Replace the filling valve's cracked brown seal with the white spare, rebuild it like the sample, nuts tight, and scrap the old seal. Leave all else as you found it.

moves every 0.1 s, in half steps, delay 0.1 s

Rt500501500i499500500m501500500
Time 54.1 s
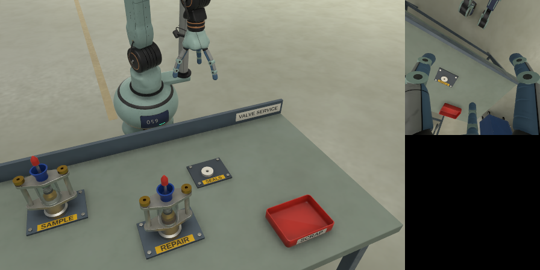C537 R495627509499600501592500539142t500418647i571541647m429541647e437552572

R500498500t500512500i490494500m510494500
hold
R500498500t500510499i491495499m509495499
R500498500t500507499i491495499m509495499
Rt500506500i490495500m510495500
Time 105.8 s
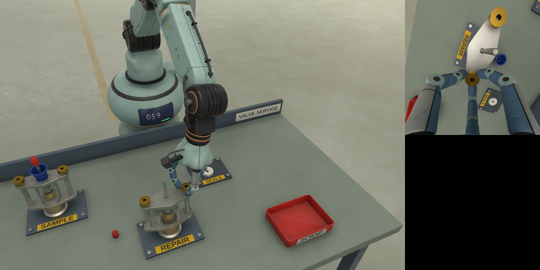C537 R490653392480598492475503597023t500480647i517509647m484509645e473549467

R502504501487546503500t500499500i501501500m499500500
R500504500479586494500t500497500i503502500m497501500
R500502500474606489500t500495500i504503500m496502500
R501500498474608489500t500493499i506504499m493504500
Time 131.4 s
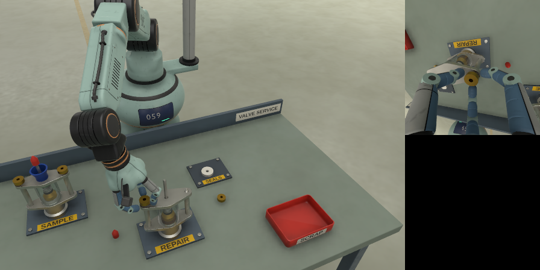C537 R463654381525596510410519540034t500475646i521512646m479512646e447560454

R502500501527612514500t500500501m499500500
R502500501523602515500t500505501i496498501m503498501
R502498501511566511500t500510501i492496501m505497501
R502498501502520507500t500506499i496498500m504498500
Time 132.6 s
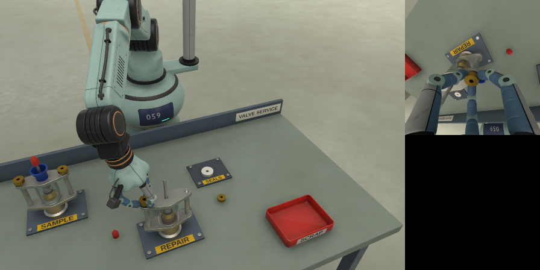C537 R463655381520598509417512555023t500480647i516510646m483508646e448558455

R500498500475386491500
R500498500476386489500
R500498500476386489500i489490493m511497496
R500498500476386489500t500512495i490490494m509497498
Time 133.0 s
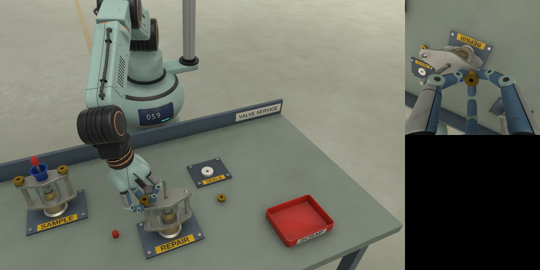C537 R463654381520598508407522471023t500479648i516510647m484508645e449558455

R501498498475386491500t500513494i488490493m509497497
R501500498475386491500t500514494i488489493m509496497
R501500498478384490500t500513494
R500500500478388490500i487489492
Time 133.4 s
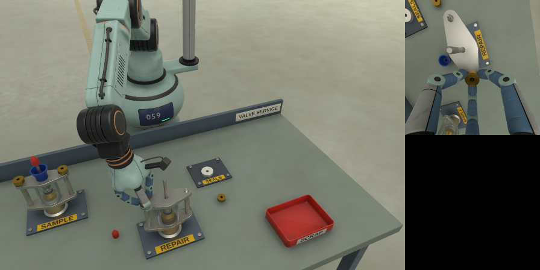C537 R463654381520598508464515408022t500480648i517510647m485508645e449558455

R502500501476386489500
R502500501476386489500
R502500501477384492500
R502500501477386492500
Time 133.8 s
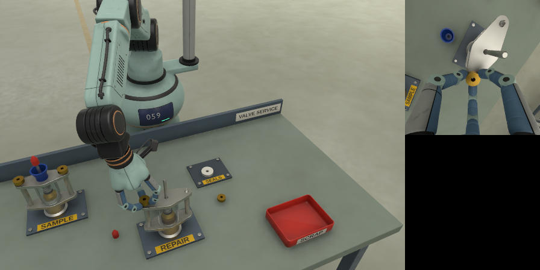C537 R463654380520598508546498411022t500481647i518510647m485509645e448558455

R502500501476386489500
R502500501476384489500
R502500501478386490500
R502502501478386490500
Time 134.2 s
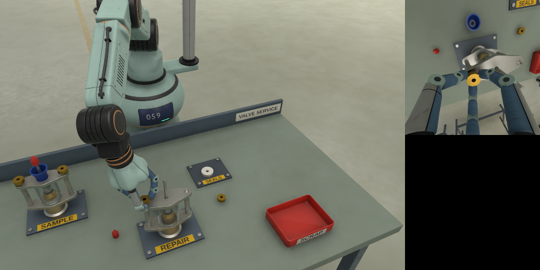C537 R463654380520598508596482478023t500482646i517511648m484510646e449558455

R501502502476386489500
R501502502476386489500
R501502502478386490500t500510496m512493494
R501502502479392492500
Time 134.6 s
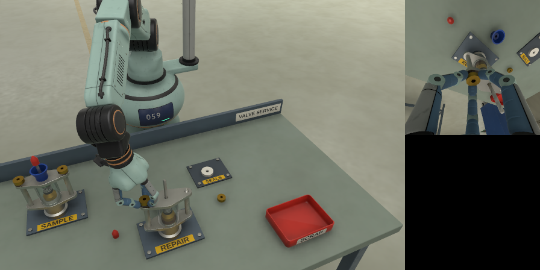C537 R463654380520598508577479560023t500482646i516511647m483510647e448558455

R501502502487432494500
R501502502495476496500
hold
hold
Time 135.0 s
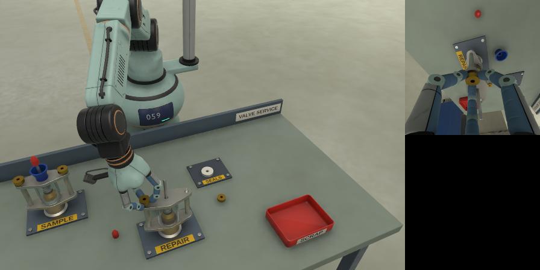C537 R463654381520598508536485592023t500481646i515511646m482509647e449558455

R499502502504502495500t500508497i491491495m510496495
R499502502506510491500t500503499i497497499m504499499
R500502500516550496500t500499500i501501500m499501500
R502502501524592504500t500497500i503502500m497501500
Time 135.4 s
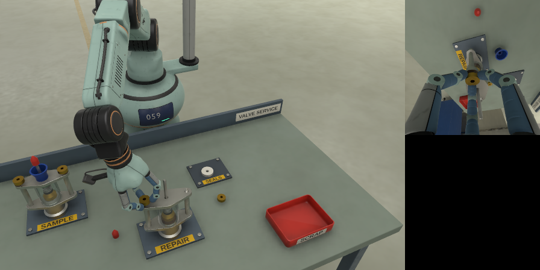C537 R463654381523597509538483591024t500481647i516511646m482510647e448558455

R502502501528608510500t500495500i504503500m495501500
R502502501528612510500t500493500i507504500m494503499
R500502500528612510500t500494500i505502500m496503499
R498500499528612510500t500497500m498502499
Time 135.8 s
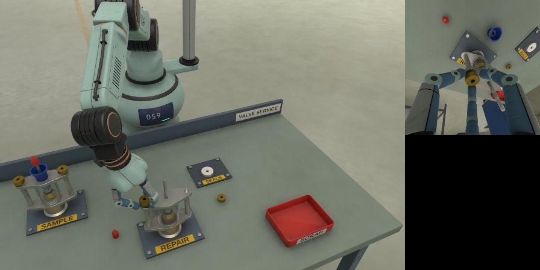C537 R464654381524596510590474536034t500475647i520513646m478512647e447559455

R499500498528612512500m500501500
R501500498528612512500
R500500500528612510500
R498500499528612510500
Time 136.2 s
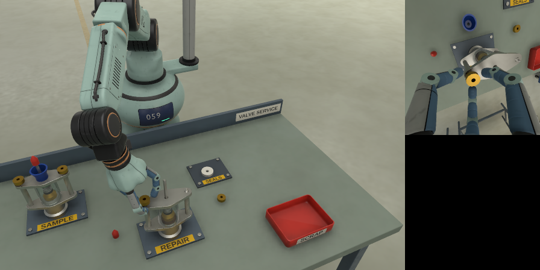C537 R463654380524597510586483452040t500472647i523514646m476514647e447559454

R498500499528612510500
R500500500528612510500
R500500500528612512500
R498500499528612512500
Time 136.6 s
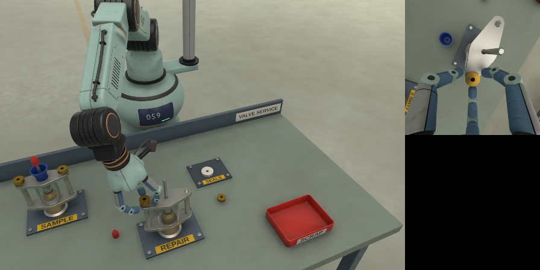C537 R463654380525596510522505402040t500472647i523514646m476514647e447560454

R498502501528612510500
R499500502528612510500
R500500500528612512500
R500500500528612512500
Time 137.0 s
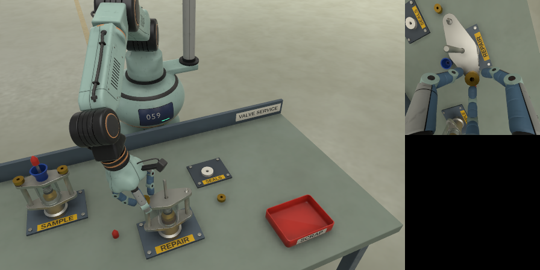C537 R463654381525596510442523422040t500472647i523514646m476514647e447560454

R499500502528612512500
R499500502526612509500t500501500i500499500m501499500
R502500501526612509500t500504498i496497498m505497498
R502500501528614512500t500503500i498498500m502499500
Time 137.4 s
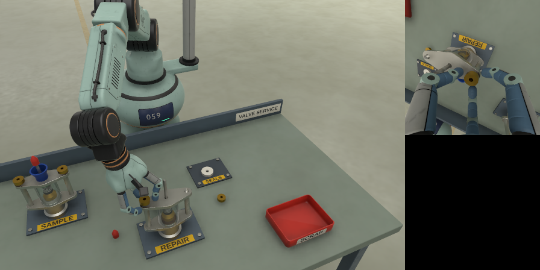C537 R463654381524596510403525497039t500472647i523514646m476514647e447559455

R502500501528612512500t500503499i496498499m504498499
R500500500528612512500t500506498i493496497m508496497
R500500500528612512500t500500501i501500501m499500501
R502500501524604513500t500503501i498499501m502499501
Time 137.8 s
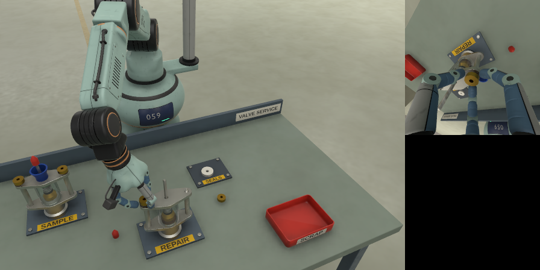C537 R463654381524597510434509575029t500477645i519511645m481511645e447559455

R502498501511564511500t500498501i502501502m499500501
R502498501502520507500t500505498i494497498m507496497
R500500500499498504500t500508497i490494496m511493495
R498500499496486501500t500505499i494497498m506496498
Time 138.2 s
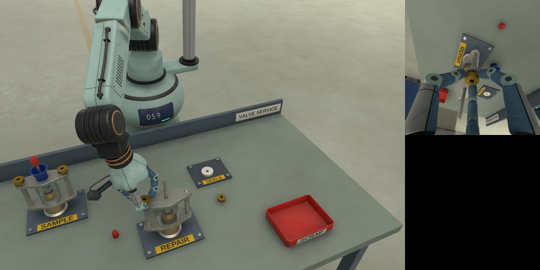C537 R463654381521597508477496597027t500478646i518511646m482511646e448558455

R498500499490452497500t500505499i494497498m507496498
R498500499483416493500t500505498i494496497m508496497
R500500500480396490500i495495497
R498500499477390492500t500507497i494494497m510497496
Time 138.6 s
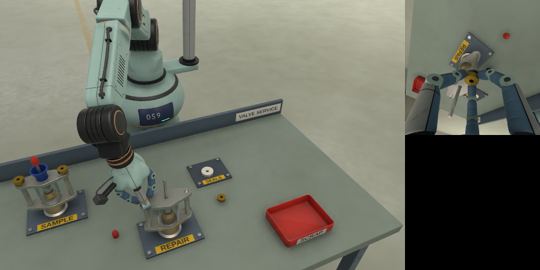C537 R463654381520598508445504583024t500479646i516511646m483509646e449558455

R498500499475386491500t500508496i493493496m511496495
R501500498476386489500t500509496i492493496
R501500498476386489500
R501500498475386491500m510497496
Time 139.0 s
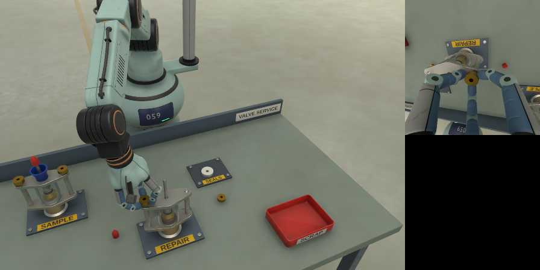C537 R463654381520598509403519514023t500479646i516510645m484508645e448558455

R501500498475386491500
R501500498476386489500t500510496i491492495m509498497
R501500498478388490500
R502500499477386492500
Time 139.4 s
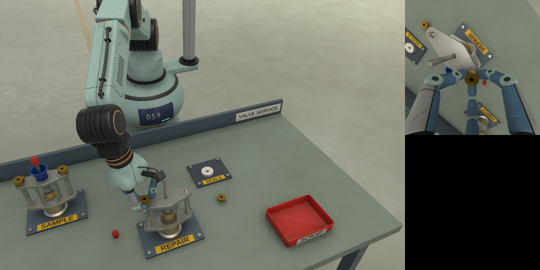C537 R463654381520598508428520433023t500479646i517510646m485508644e448558455

R502500499475386491500
R502500499476386489500
R502502501478386490500t500509496i490491494m507497498
R502502501478386490500
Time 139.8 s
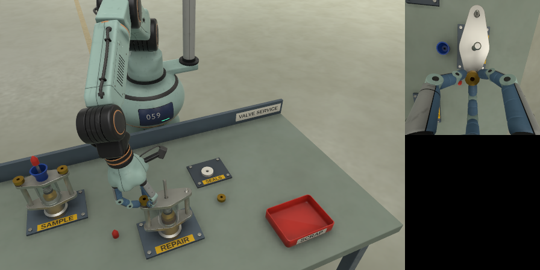C537 R463654380520598508505507400023t500479646i518510646m486509644e448558455

R502502501476386489500
R502502501475384491500
R502500501475386491500t500507497i489490493m508496497
R502500501478388490500
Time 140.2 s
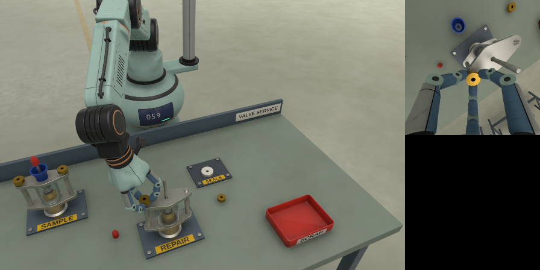C537 R463654380520598508579489439023t500481645i518511647m485510645e449558455

R501502502478386490500
R501502502475384491500
R501502502475386491500t500506498m510495495
R501502502478386490500
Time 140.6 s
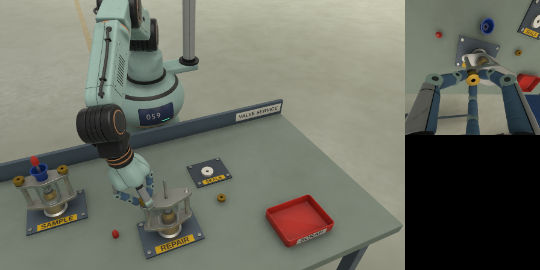C537 R463654380520598508596479521023t500481645i517511646m484510646e449558455

R499502502478388490500
R499502502477392492500
R499502502485432494500
hold
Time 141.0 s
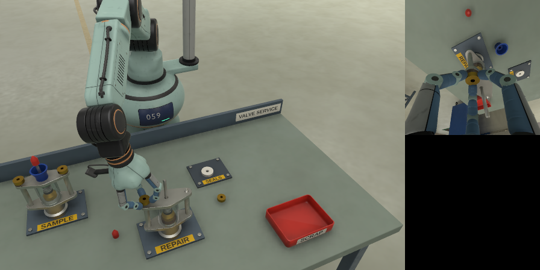C537 R464653381520598508546483587023t500480645i516510645m483510646e449557456

hold
R500502500502500501500i492491495m512495494
hold
hold
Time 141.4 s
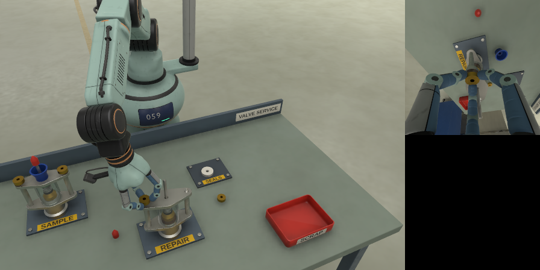C537 R464653381520598508536485592023t500480645i516510645m483510646e449558455

R498502499502502494500t500505499i494493497m509496496
R498502499505510489500t500502500i498498499m503499499
R498504499514548495500t500499500i501501500m499501500
R500504500524588504500t500497500i503502500m497501500
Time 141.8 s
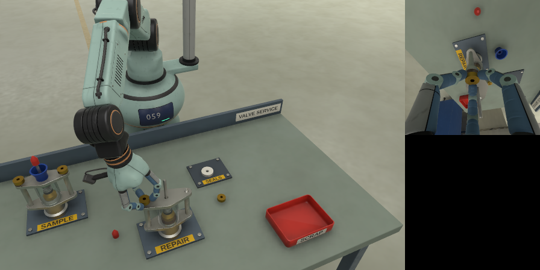C537 R464653381524597509538482591024t500479646i517510645m483511647e448558455

R500502500528606510500t500495499i504503500m496501499
R501500498528608510500t500500499i499500500m500499500
R501500498528608510500t500498500i503501500m496502500
R500500500528608510500t500498501i503501501
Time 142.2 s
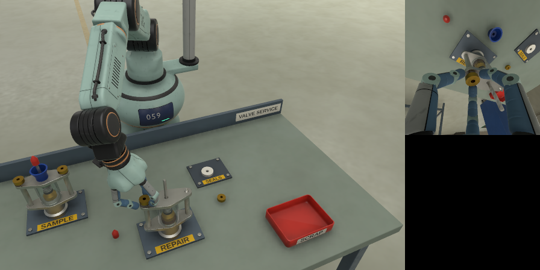C537 R464654381525596510588473539031t500476645i520512645m480512646e447559455

R500500500526606511500t500497501i504502501m496502500
R500500500526608511500t500498501
R500500500528608510500
R498500499528608510500t500499501
